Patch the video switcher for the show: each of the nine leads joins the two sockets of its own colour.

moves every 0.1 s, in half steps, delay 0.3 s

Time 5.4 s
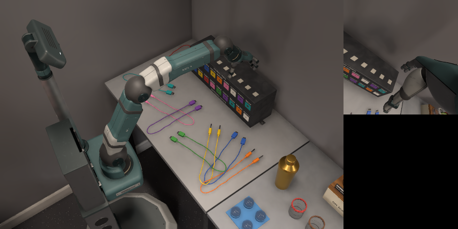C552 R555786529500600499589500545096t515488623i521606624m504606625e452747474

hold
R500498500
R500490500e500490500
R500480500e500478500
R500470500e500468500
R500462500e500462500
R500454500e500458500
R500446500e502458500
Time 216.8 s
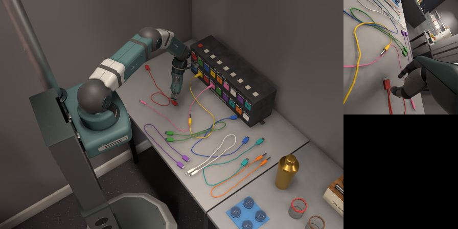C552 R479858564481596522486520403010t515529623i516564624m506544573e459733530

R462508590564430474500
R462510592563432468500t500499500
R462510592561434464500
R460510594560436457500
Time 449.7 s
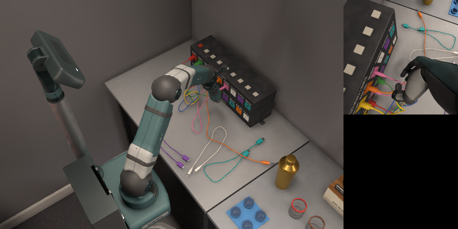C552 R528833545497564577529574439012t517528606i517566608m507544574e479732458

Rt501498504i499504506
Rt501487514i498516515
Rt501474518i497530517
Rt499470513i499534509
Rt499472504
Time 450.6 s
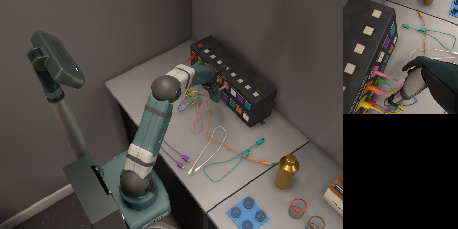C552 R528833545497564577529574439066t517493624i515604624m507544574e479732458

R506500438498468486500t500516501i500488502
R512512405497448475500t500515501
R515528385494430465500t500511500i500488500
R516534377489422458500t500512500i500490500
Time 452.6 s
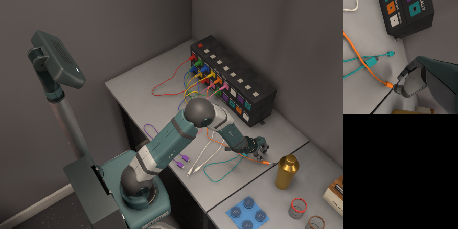C552 R581862468543587475552499586010t515529624i515565625m506544574e507738435

R498500500500500500500
R498502500498498498500
R496508499496490487500
R494516501489480472500
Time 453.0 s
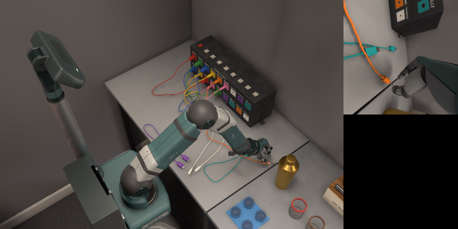C552 R583862467546585474549500587012t515527624i515566625m506544574e508739435

R492522503485474462500
R492526501483474458500
R494530501487480464500
R496534501489486476500
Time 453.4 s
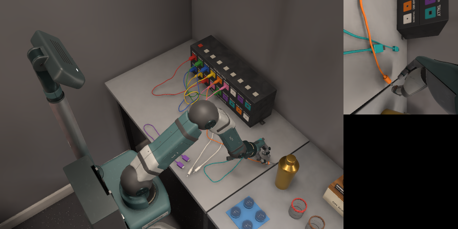C552 R582864467560576475540499592012t515527625i515566625m506544574e509741436

R498530500494494487500
R498522500499498496500t500506500i500497501
R500512500
Rt500506499i500496500
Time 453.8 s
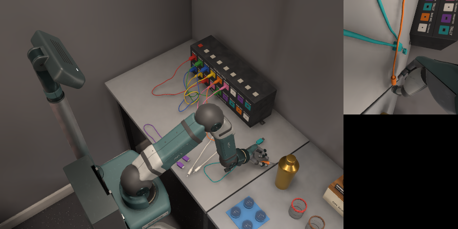C552 R582871467579557477527500596012t515527625i515566625m506544574e515752441

Rt500506500i500493500
Rt500505500
Rt500499500i500498500
Rt500503498i501495498m500500499
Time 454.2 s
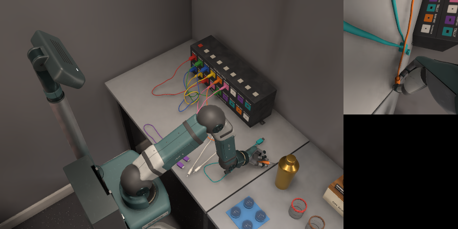C552 R582872467579557478527500596005t515533624i515562626m506544574e516753441

Rt500506497i501493497m500500497
Rt501507498i501494498
Rt501508498i501494498m500500497
Rm500500497
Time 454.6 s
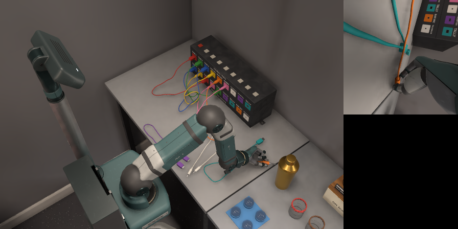C552 R582872467579557478527500596003t515533624i516559626m506544573e516753441

Rm500500497
Ri501493498m500500497
Rt500509498i501491498m500500497
Rt501511497i502490497m500500497
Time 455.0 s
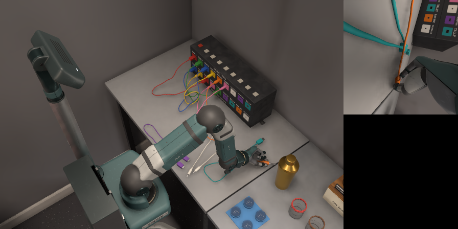C552 R582872467579557478527500596002t515534624i516560625m507544570e516753441

R500496500i502489497m500500497
R498478500m500500497
R494454501498498500500m500500497
R474426511492492501500
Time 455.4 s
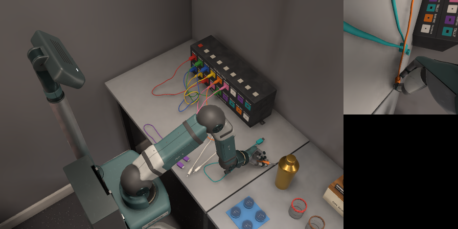C552 R582872467579557478527500596002t515535624i516559626m507544566e515753441

R453406522485484504500
R435404534479478505500
R424416543475472507500
R420444560473466507500
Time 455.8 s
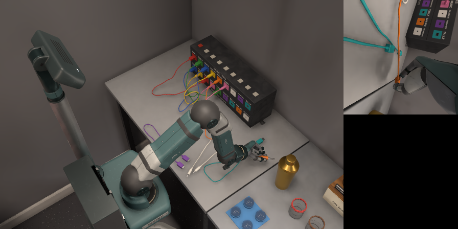C552 R577858470580557479521506597002t515535624i516559626m507544563e506739439

R417470580473462505500
R415488594475458505500
R417498598475458503500
R420512601475458503500
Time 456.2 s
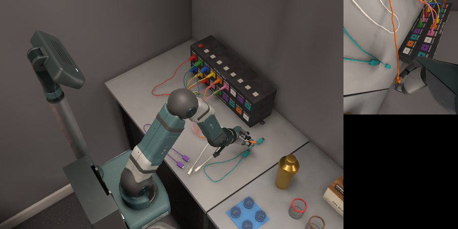C552 R560844482582556488497525597002t515535624i516559626m507544563e489725438

R427532599475458503500
R435552600476458501500
R445562600478462499500
R480558592482472500500
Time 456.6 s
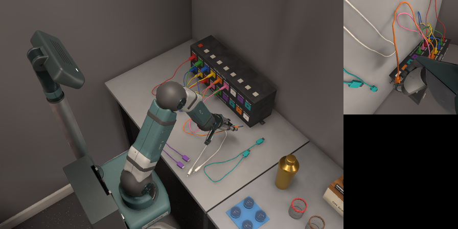C552 R544847503582557502469542585002t515535624i516559626m507544563e483726446

R517548583488486500500
R534534563
R533518541
R520506519
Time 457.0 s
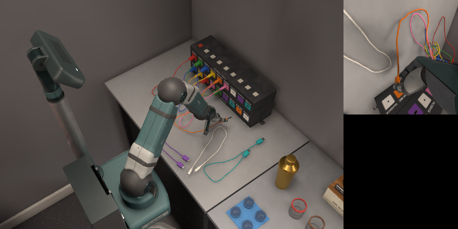C552 R540859523581558511453553570002t515535624i516559626m507544563e485737460

hold
hold
hold
R506502503506492489500
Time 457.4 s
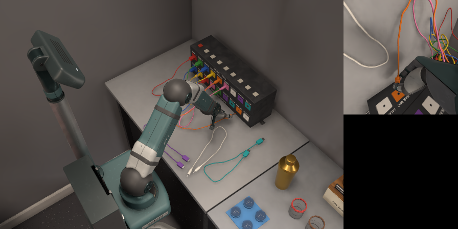C552 R545862528581558511453553570002t515535624i516559626m507544563e488742463

R513502506509486479500
R515502506507488481500
R514502504504492488500t502510497m500501499
R510502503
R507500505
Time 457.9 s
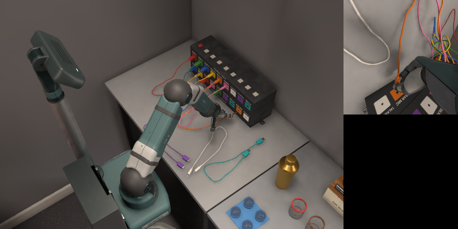C552 R547862529585549518454555569002t515535624i516559626m507544563e489744464

R505500505500500500500
R504500502
hold
hold
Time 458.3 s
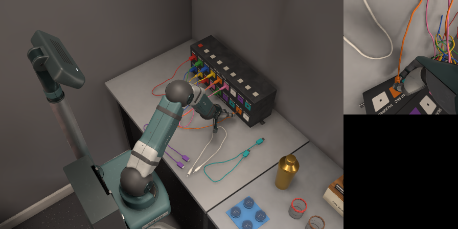C552 R549862530587546520454556569002t516535624i516559626m507545562e489745464

hold
R502498502t502513496i502486495
R504498502t502514496
R505498505
R509500505
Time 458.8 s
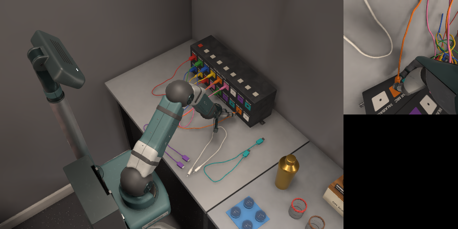C552 R549862531587546520454556569002t516535624i516559626m507545562e490745464

hold
hold
R500498500
hold
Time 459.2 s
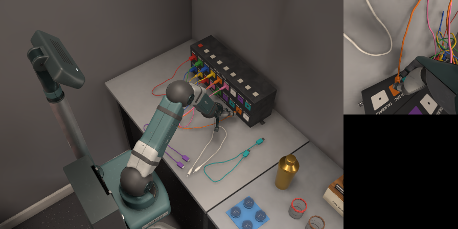C552 R551862532587546520455557569002t516535624i516559626m507545562e490746464

hold
R506500503500502500500t501515495i502484494
R509498505t502516494
R511498506i503483493
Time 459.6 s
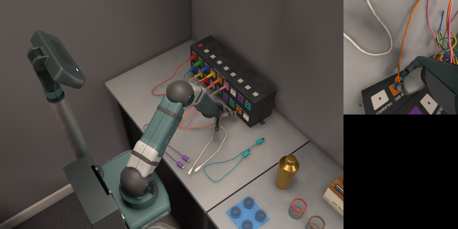C552 R551862532587546520455556569002t516535624i516559626m507545562e490746464

R511500506
R509500505
hold
hold
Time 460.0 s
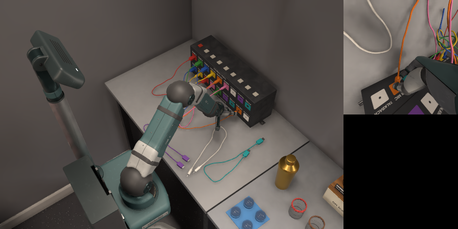C552 R552862533587546519455556569002t517535624i516559625m507545562e491746465

hold
R506498503t501523491i504477490
R509498505t502525490i505476489
R511498506i504475489
R513498506
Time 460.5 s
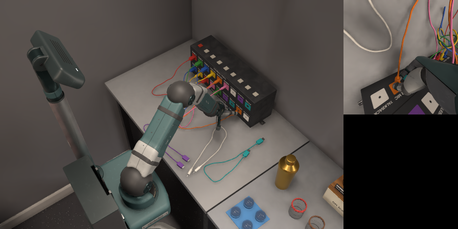C552 R553862533587546519455556569002t517535624i516559625m507545562e491747465

R515498506502502500500
R517498506
R519498509
R519496509
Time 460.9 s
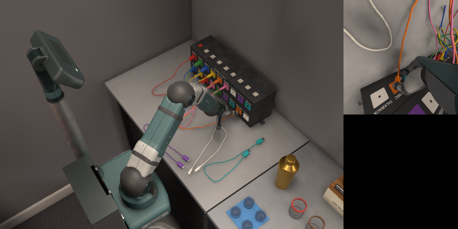C552 R554861534587546519455557569001t517535624i516559625m507545562e491747465

R517496506
R518496504
R518496504
hold
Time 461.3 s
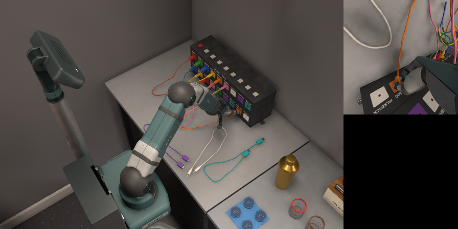C552 R555861534587546518455556570001t517536624i516559626m507545562e492748465

hold
hold
R506498501t500523490i504474488
R500498498t500518493i503480492
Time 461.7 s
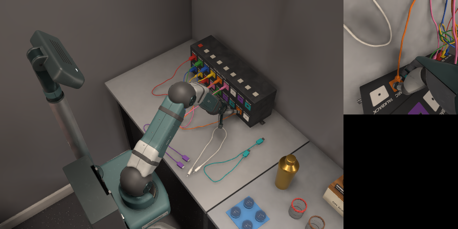C552 R556861535587546518455556569001t517536624i516560626m507545562e492748465

R500498498500500500500t500506498i501493498
Rt500499500i499501500
Rt501497500i500503500
R500500500t501495500i500504500
Rt499492500i499506499m500499505
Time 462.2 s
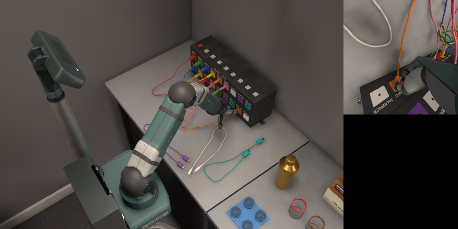C552 R556861535587546518455556570002t517535624i516560626m507545562e492748465

Rm500499506
Rt498496500i499503499m500500506
R499496496m500501504
R492474485i500499500m499501504
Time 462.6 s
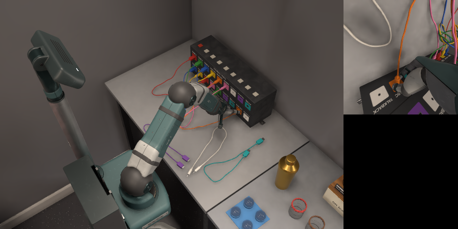C552 R555861535587546518455556570011t517529624i516566625m507544565e492748465

R482448469m499500502
R472426450500502500500m500500502
R466416433t500493500i500507500m500500502
R459414428500502500500
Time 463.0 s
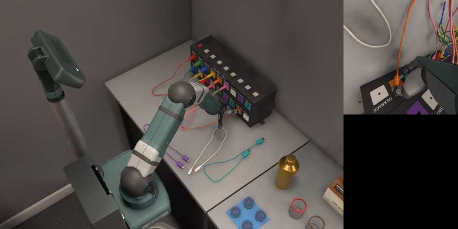C552 R554858533587546518455556570014t515527624i515568625m506545571e489742462

R448420433501504504500
R428430452512518520500t500497500m500499501
R406438476523534537500
R395442488530546550500m500499501
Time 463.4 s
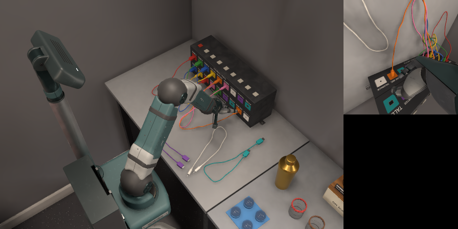C552 R547842521587546518456556570021t515522624i515572625m506545572e482729452

R392444494531554558500
R392446494532558563500m500500501
R392448494530560564500
R392448496528562564500
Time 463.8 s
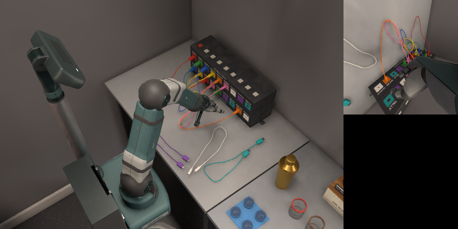C552 R525828514574567506465530589024t515519624i515574625m506544574e465714435

R392448496528562564500
R390450494524560566500
R394452492520558563500
R412460493515548552500
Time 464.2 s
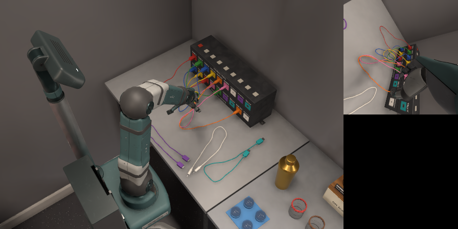C552 R501817512536593500501500600025t515519624i515575625m506544574e455709421

R434472495511534538500
R464486499505518521500
R486496502
hold
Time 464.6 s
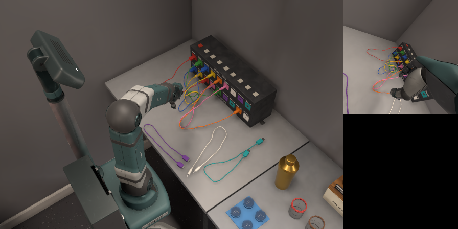C552 R480808510498600507540494592025t515519624i515575625m506544574e449708409

hold
hold
hold
hold
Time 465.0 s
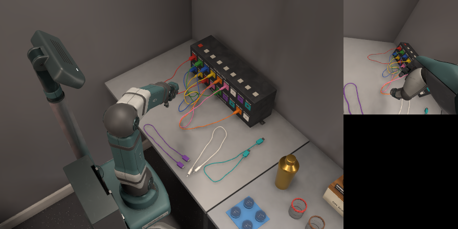C552 R477807510492599509544496589025t515519624i515575625m506544574e449708408

R498500500
hold
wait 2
B500500499
B499500494
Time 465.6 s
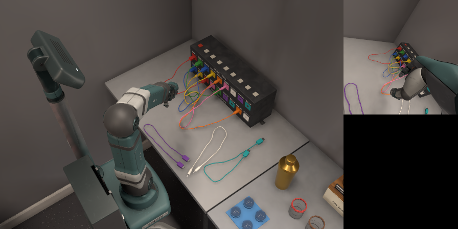C552 R477807510492599509544496590025t515519624i515575625m506544574e449708408

B497500486
B494500477
B493500469
R500500498 B491500463
B490500456
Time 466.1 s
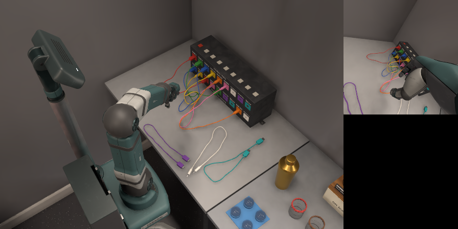C552 R480807508492599509547496588025t515519624i515575625m506544574e448708407

B488501450
B487501444
R502500500 B486501439
B484501434
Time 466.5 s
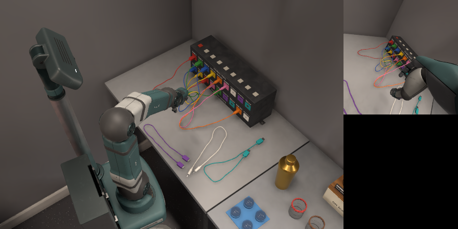C552 R490807499494599510558496581025t515519624i515575625m506544574e445708404

B483501429
B482501425
R500498498 B482501422
B481502419
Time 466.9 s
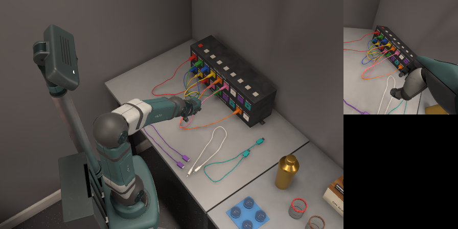C552 R502807484496599511573496568025t515519624i515575625m506544574e440708399

B481502417
B480502416
B480502417
B480502416
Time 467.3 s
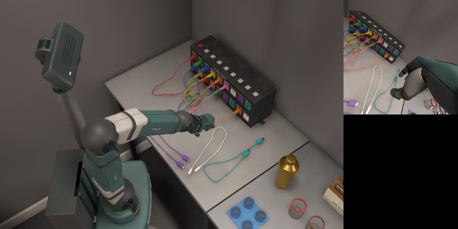C552 R514807461498599512587496548025t515519624i515575625m506544574e432708394

B481502417
B481502419
B481502421
B482502424
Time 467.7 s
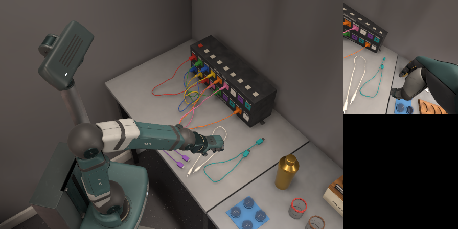C552 R519807436501599512597496525025t515519624i515575625m506544574e423708391

B483502428
B484501433
B485501436
B486501441
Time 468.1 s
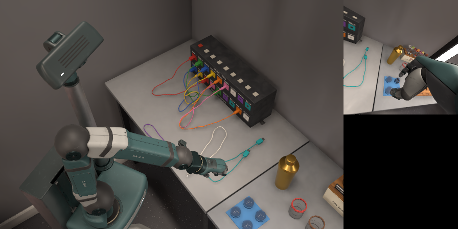C552 R518807415504599511600496505025t515519624i515575625m506544574e417708391

R500500500 B487501446
B489501453
B491501459
B493501466
